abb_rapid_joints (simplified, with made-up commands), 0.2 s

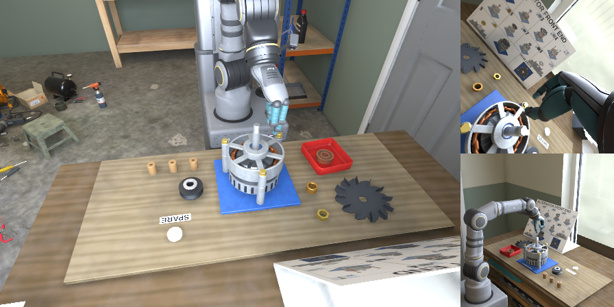R joints -20 -3 -20 97 1 50 -5, 493 16 213, -1 -1 -100, 100 7 -1, 12, tips 13 22 105, 13 57 106, 5 37 62. Torso joints 404. Base. Camera 913 -127 527, -74 10 -67, 14 99 -1
MoveAbsJ [-20.2,-3.4,-19.9,96.9,1.4,50.3,-5.1], v10, fine, tool0;
g_MoveTo 12.4;
Set_thumb [12.5,21.9,104.7];
Set_index [12.6,57.3,105.9];
Set_middle [5.2,36.5,62.2];
Set_torso [404.2];
Set_base [0.0,0.0,0.0];

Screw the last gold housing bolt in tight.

MoveAbsJ [-17.8,0.7,-26.3,92.3,29.0,63.3,-53.6], v150, fine, tool0;
g_MoveTo 12.2;
Set_thumb [12.1,21.8,104.7];
Set_index [12.5,57.1,105.9];
Set_middle [5.2,36.6,62.4];
Set_base [-0.1,0.1,0.0];
